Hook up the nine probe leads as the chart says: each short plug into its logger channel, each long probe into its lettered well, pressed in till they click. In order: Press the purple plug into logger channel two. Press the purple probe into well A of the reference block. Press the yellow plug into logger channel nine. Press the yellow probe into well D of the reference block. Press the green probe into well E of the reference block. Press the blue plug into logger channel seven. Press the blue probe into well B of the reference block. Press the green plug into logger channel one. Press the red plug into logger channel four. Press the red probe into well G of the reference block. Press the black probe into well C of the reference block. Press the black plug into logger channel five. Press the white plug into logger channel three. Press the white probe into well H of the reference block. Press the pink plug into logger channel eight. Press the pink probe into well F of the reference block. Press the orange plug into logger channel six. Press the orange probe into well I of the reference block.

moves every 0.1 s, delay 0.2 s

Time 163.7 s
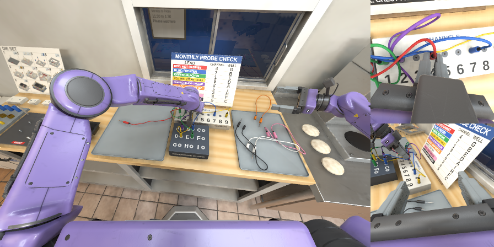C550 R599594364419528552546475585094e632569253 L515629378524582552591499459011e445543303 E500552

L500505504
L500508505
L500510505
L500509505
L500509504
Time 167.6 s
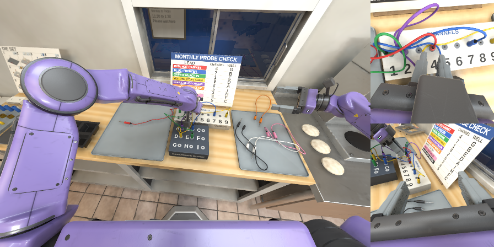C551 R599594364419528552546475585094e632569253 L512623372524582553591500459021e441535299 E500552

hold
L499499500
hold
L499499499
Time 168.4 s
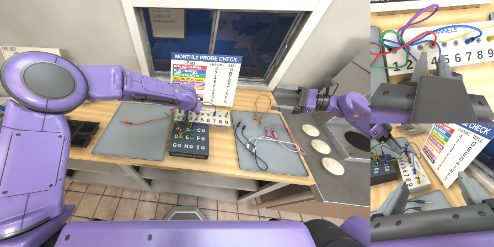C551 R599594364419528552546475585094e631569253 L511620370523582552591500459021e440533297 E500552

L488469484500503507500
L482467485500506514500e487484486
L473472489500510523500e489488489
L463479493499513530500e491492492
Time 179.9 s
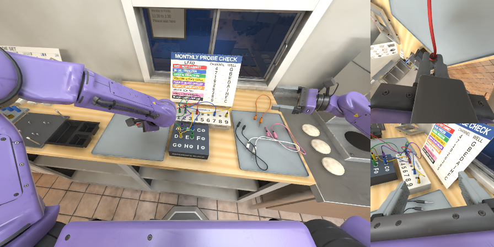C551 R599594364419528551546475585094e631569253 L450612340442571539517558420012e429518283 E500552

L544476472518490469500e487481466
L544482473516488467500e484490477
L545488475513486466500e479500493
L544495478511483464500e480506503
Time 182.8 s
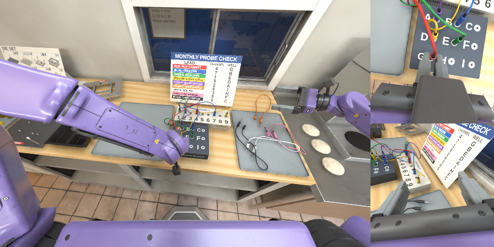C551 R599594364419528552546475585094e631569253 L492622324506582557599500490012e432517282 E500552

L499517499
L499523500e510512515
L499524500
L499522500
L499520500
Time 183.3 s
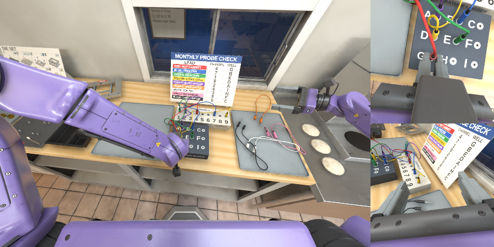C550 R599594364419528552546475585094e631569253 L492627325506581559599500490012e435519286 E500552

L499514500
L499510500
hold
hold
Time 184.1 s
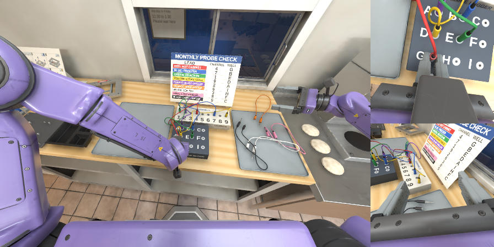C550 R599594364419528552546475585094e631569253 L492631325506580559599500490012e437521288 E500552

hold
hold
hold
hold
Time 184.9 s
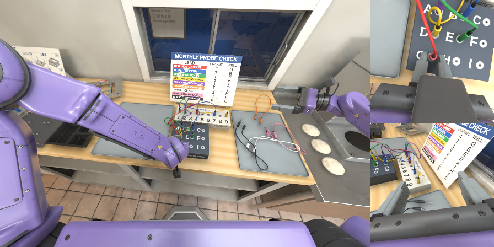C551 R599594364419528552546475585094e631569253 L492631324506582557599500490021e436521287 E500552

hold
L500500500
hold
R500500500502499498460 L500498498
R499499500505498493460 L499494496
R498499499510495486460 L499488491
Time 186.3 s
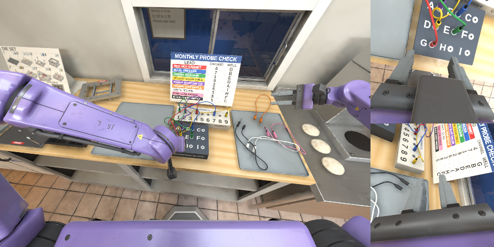C551 R595596362429553546489427567027e631567253 L487613317514589543599486497081e408519275 E500552

R486509495523474469500 L468472512472489483500
R486509495522473469500 L466475514472489483500
R486509494521471470500 L465479516471488484500
R486509494521470470500 L463483518471488484500
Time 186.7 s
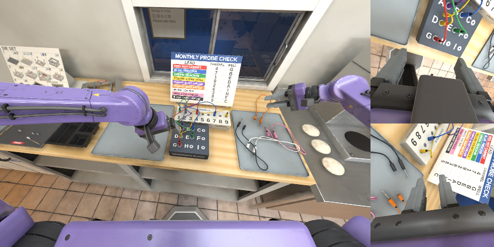C551 R589599360440568543438427528027e631566253 L476600320533594512592465520094e387533271 E500552

R485509494520469470500 L462486519471488485500e485525502
R486510495519469470500 L462490519471489486500e490523506
R486509495518469470500 L463493519471490486500
R486509495518468471500 L464497519470491487500
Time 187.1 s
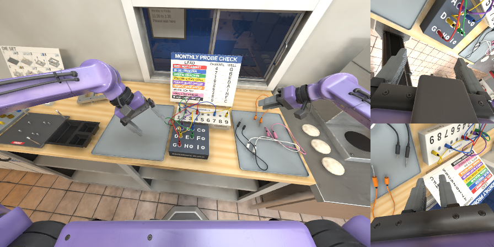C551 R584602358450576541414450488027e631564255 L464595326548587489581460543094e381542270 E500552

R486509495517468470500 L465500519470492487500
R486509494516467470500 L468503518470494488500
R487509494515467470500 L470506517471496488500
R487508495514467470500 L475507514472498489500
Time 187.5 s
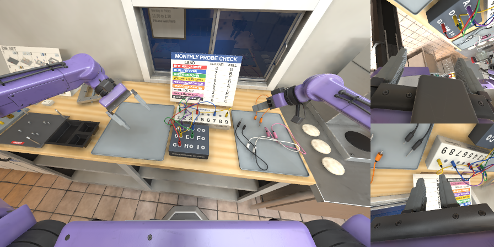C551 R579605357464584541416490446027e630562256 L452593332564569466569468565094e382547276 E500552

R488508495513467469500 L481507510475499490500
R488508495512468469500 L488505506480500492500
R489508495510468469500e496495510 L493503503486501494500
R489507495509468468500 L497501501492501496500
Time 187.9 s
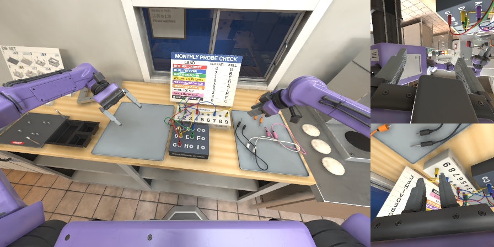C551 R575609355479587544449529419027e629560258 L443595337573545449563482575094e387552285 E500552

R490507495508469467500
R490507495507470467500
R491507496506471466500
R492506496504471466500
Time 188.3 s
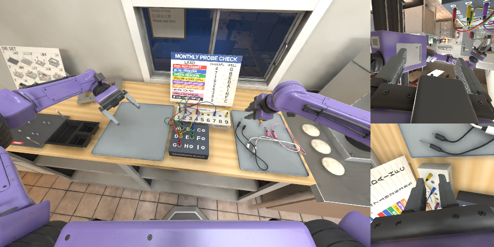C551 R571611353496587549500549413027e627557262 L442596338575536444563487576094e389554288 E500552

R494506497502472465500
R495506498501474465500
R496507499500475464500e483485523
R498507500499478465500e481486524
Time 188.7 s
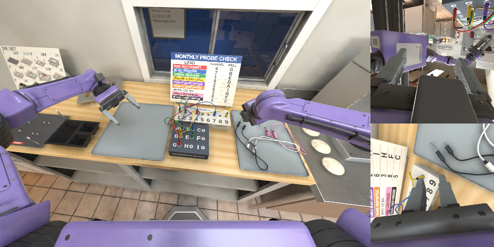C551 R568614352514582555550542424027e622551269 L442596338575537444563487576094e389554288 E500552

R500507500497481467500e481487523
R501506501497485474500
R502505501497490481500
R502503501498494489500
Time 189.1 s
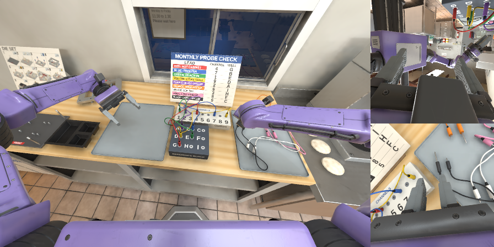C551 R568616352532574560581512442027e616547277 L442596338575537444563487576094e389554288 E500552

hold
hold
hold
hold
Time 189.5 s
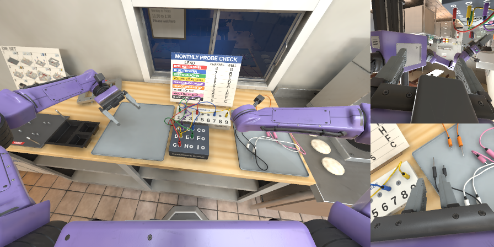C551 R568617352537570561586500448027e614546279 L442596338575537444563487576094e389554288 E500552

R505502509501501500494
R512506520501502500500
R518520530500503500500
R520534533500504500500e493516518
R517546527500504500500e490520522
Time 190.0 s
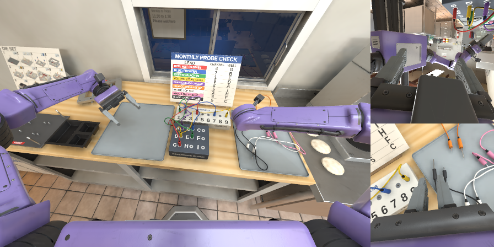C551 R571619357538570561585500447021e613547281 L442596338575537444563487576094e389554288 E500552

R512550519e490522521 L500500500
R506545510501501500500e492520517
R503538504
R501528501
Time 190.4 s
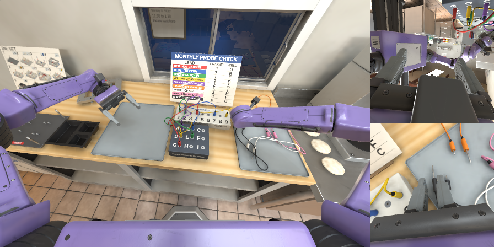C551 R576634366541570558582500443021e609554288 L442596337575537444563487576094e388554288 E500552

R500521500
R500513500
R500508500
R500504500
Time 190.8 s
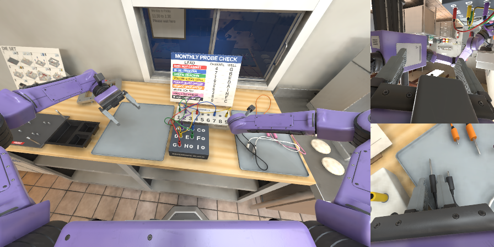C551 R577644367541570559582500443021e607558291 L442596338575537444563487576094e388554288 E500552

hold
hold
R500501500500500500479
hold
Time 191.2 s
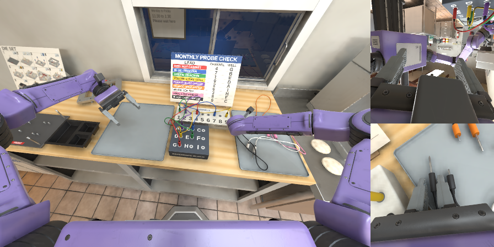C551 R577646367541570559582500443021e607558292 L442596338575537444563487576094e389554288 E500552

hold
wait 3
R500497500
R500491499500501502500
R500479497503509508500
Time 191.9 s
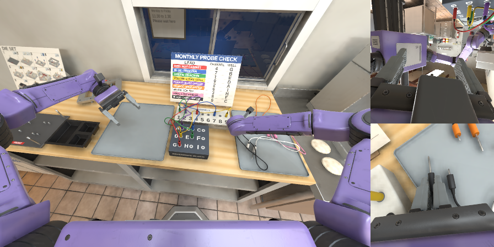C551 R577646367541569559582500443011e607558292 L442596338575537444563487576094e389554288 E500552

R500468493506518515500e511490486
R498460488510528522500e513489483
R496457483512534526500e513488481
R493456479514538529500e511487481
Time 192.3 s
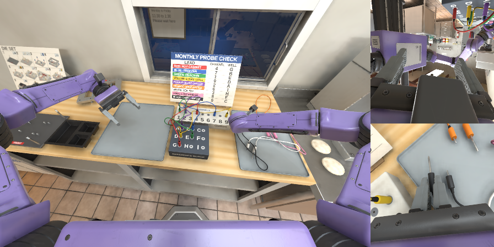C551 R577638365540572557573512433011e611555287 L442596338575536444563487576094e389554288 E500552

R490456477515540530500e510485481
R486457475516540530500e506484483
R483458474516540529500e504482484
R479460473517540529500e500481487
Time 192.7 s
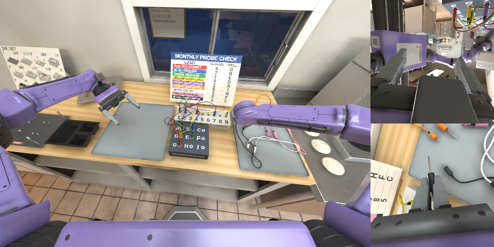C551 R574622358538576552526545415011e615550280 L442596338575536444563487576094e388554288 E500552

R474461474518540529500e497479489
R469465475518539529500
R465468476519538530500
R459473478520537531500
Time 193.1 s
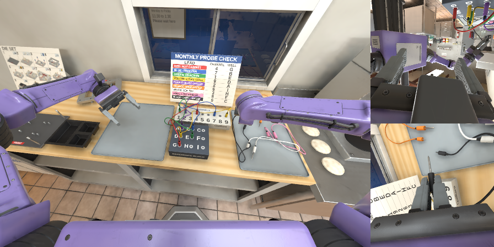C551 R566608348535579551466561429011e614543275 L442596338575537444563487576094e388554288 E500552

R454479480520536532500
R447489484520533533500e472473508
R442499490520530533500e467478515
R438514498519525534500e463487524
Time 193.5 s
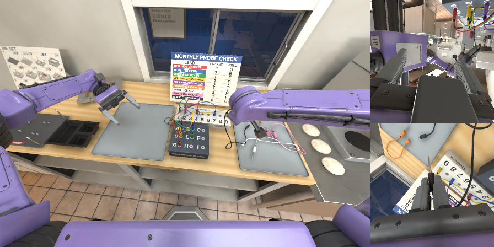C551 R551599341529578556420552470011e607532275 L442596338575537444563487576094e388554288 E500552

R438528506517520534500e461497531
R448539513513513530500e468509535
R461543516509507523500e477519534
R478538515505502514500
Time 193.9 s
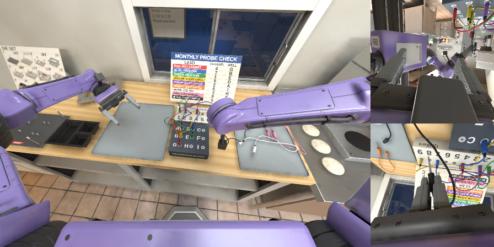C551 R530604340517573566402517506011e593529285 L442596338575537444563487576094e389554288 E500552

R489529512503500507500
R497518507
R499510504
hold
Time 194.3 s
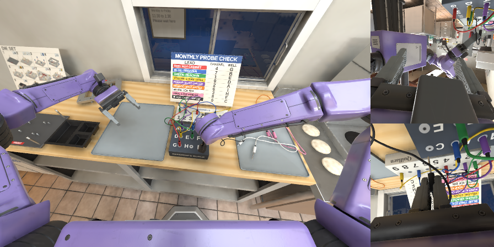C551 R522617346508571570401500511011e588535293 L442596337575537444563487576094e388554288 E500552

hold
hold
R500502501
R500504501
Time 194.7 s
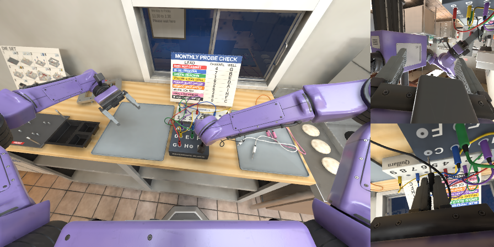C551 R522618346508571570401500511011e588536293 L442596338575537444563487576094e389554288 E500552

R500507501
R500508500
R500508499
R500507499
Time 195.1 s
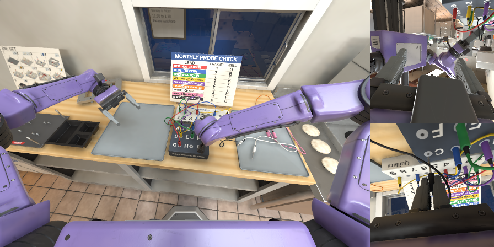C551 R522620347508571570401500511011e587537294 L442596338575537444563487576094e389554288 E500552

hold
R500502500
hold
hold
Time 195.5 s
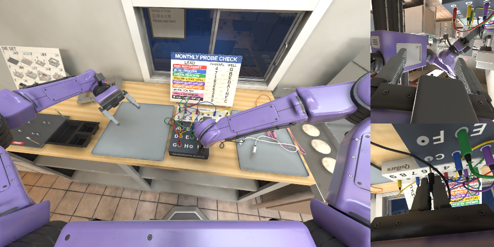C551 R522622346508571570401500511011e587537295 L442596338575537444563487576094e389554288 E500552

R500508500
R500517500
R500523500
R500525499e495515511
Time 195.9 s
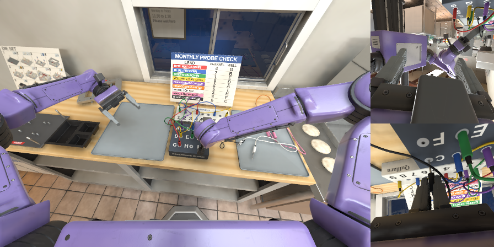C551 R522625347508571570401500511011e586538296 L442596338575537444563487576094e389554288 E500552

R500523499
R500522499 L500501502499500500500
R500516500
R499510499
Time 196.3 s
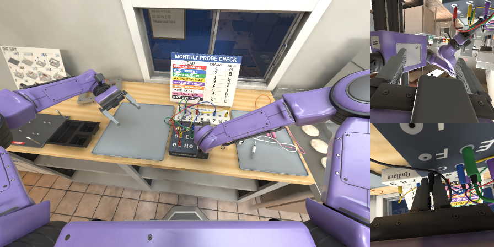C551 R522631347508569572401500511011e584542299 L442596338575536444563487576094e388554288 E500552

hold
hold
R499506499
R499503499496500501510
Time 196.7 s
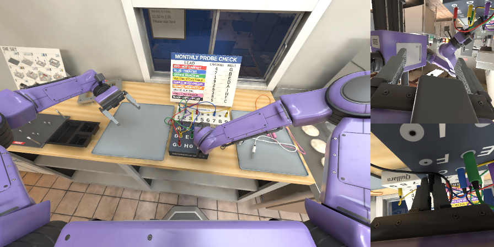C550 R522631347508569572401500511011e583543300 L442596338575536444563487576094e388555289 E500552

R499501499
R500498501
hold
hold
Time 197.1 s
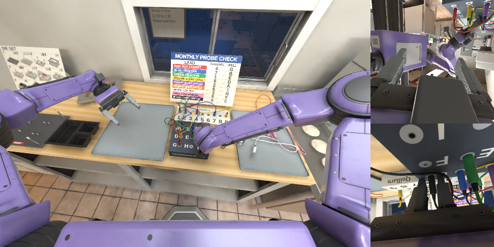C551 R522631346508571570401500511021e584542299 L442596338575536444563487576094e389554288 E500552

hold
hold
hold
hold
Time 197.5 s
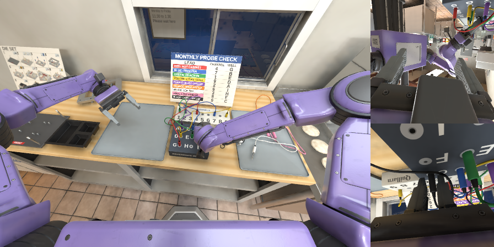C551 R522631346508571570401500511021e585542299 L442596338575536444563487576094e389554288 E500552

hold
R500497496
R499493492
R498486486
R498479481500500499506
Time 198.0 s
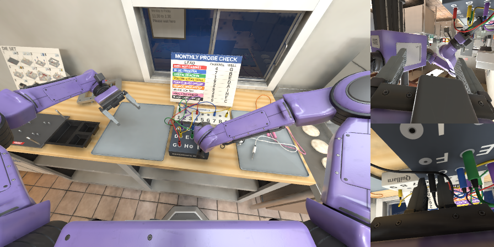C551 R522630346508571570401500511021e585541298 L442596338575536444563487576094e389554288 E500552

R502469479500499497500
R507463481499496494500e514478478
R517464489496489483500e519481476
R526470497493482472500e519486478
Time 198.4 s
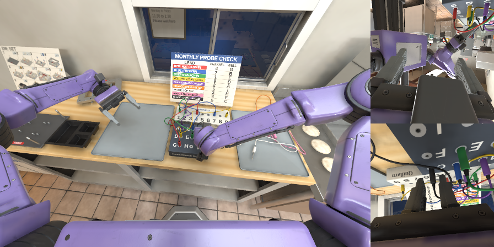C551 R522622339508571570401502510027e587534293 L442596338575536444563487576094e389555288 E500552

R533478504490478465500e516490481
R537483508488476463500e515494484
R539487510487476462500e515498487
R540489511486476462500e514501490
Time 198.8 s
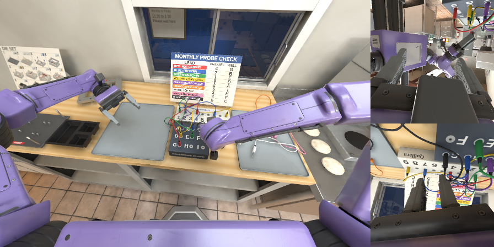C551 R531611338517573567407533487027e594530286 L442596338575536444563487576094e389554288 E500552

R541492512484477463500e512503493
R541494512483477464500e510503495
R542496513482477464500e509504497
R541498512480478465500e507505498
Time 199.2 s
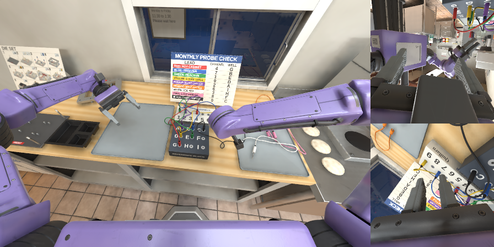C551 R545608342531573561438564455027e599531282 L442596338575536444563487576094e389554288 E500552

R540500512479479465500e505506501
R539501511478480466500
R538503511476480467500
R537506510475481468500
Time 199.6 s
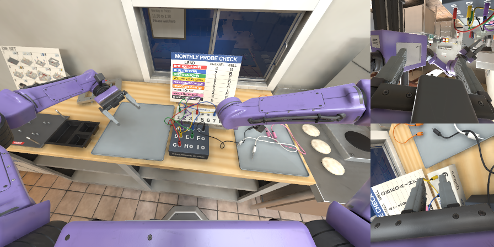C551 R561607347548570553490565424027e601533282 L442596338575536444563487576094e389554288 E500552

R534509509473482469500e496508511
R530513507472483470500e494510514
R524515506473485474500
R519517504476488478500
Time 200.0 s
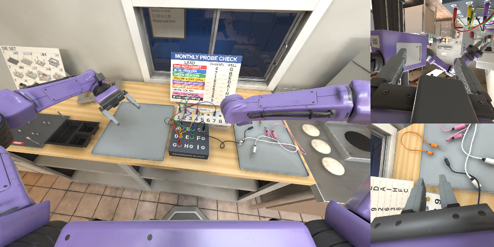C551 R572610350562565545525538411027e600536285 L442596338575536444563487576094e389554288 E500552

R512516502483492484500
R506513500489495490500
R502508499495497495500
hold
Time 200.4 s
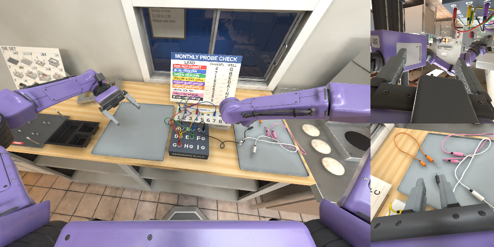C551 R579615352572559537544504410027e596538290 L442596338575536444563487576094e389554288 E500552

hold
R500500500
hold
R502500501
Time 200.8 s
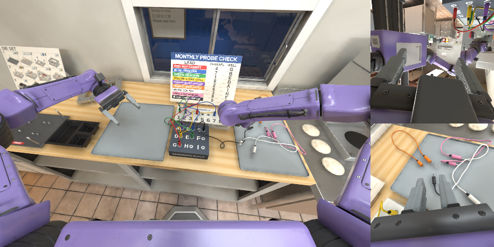C551 R579617351573558537545500411027e596539291 L442596338575536444563487576094e389554288 E500552

R509502506
R519507512500501500500e511511499
R528520517e513520503
R532535519500501500500e512527507
R527547516500501500500e505530512
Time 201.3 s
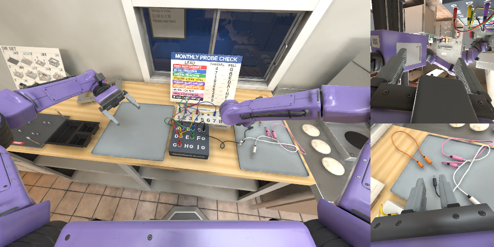C551 R583618354573558537545500411027e599542291 L442596338575536444563487576094e389554288 E500552

R518551511e500530514
R509545506501500500500e495525514
R503536502e495520511
R501527500
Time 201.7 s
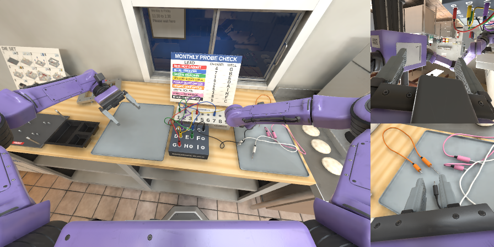C551 R591634359574558535543499410027e599552295 L442596338575536444563487576094e388554288 E500552

R500520499
R501513500
R500509500
hold
